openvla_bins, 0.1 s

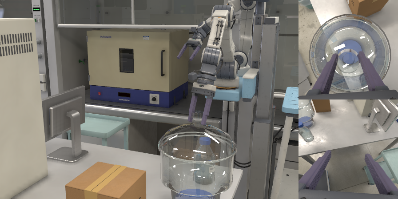R 209 -245 2000, -52 78 -36, -73 -18 66, 80. L 179 77 1283, -22 98 -1, -73 -16 66, 49. Camera 1583, -1 -97 -25

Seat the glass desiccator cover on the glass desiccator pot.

128 128 128 128 128 128 255 128 128 128 128 128 128 255
